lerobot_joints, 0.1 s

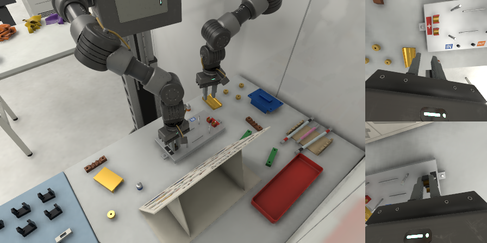R joints 88 2 -129 73 -52 9 -26, 561 -94 51, 0 0 -100, 17 -99 0, 16. L joints 90 19 -113 112 -69 -8 -7, 440 139 123, 0 0 -100, -15 -99 0, 28. Torso joints 879. Base. Camera 1077 -318 797, -61 31 -73, 47 88 -2
{"right_j1.pos": 88.1, "right_j2.pos": 2.4, "right_j3.pos": -128.7, "right_j4.pos": 72.7, "right_j5.pos": -52.1, "right_j6.pos": 8.8, "right_j7.pos": -25.5, "right_grip.pos": 14, "left_j1.pos": 90.4, "left_j2.pos": 18.9, "left_j3.pos": -112.5, "left_j4.pos": 112.3, "left_j5.pos": -69.0, "left_j6.pos": -8.1, "left_j7.pos": -7.0, "left_grip.pos": 25, "t1.pos": 878.6, "forward.pos": 0.0, "left.pos": 0.0, "turn_left.pos": 0.0}

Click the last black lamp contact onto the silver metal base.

{"right_j1.pos": 87.1, "right_j2.pos": 2.4, "right_j3.pos": -129.0, "right_j4.pos": 72.1, "right_j5.pos": -51.1, "right_j6.pos": 8.0, "right_j7.pos": -26.3, "right_grip.pos": 0, "left_j1.pos": 90.4, "left_j2.pos": 18.9, "left_j3.pos": -112.5, "left_j4.pos": 112.2, "left_j5.pos": -69.0, "left_j6.pos": -8.1, "left_j7.pos": -7.0, "left_grip.pos": 25, "t1.pos": 878.5, "forward.pos": 0.0, "left.pos": 0.0, "turn_left.pos": 0.0}
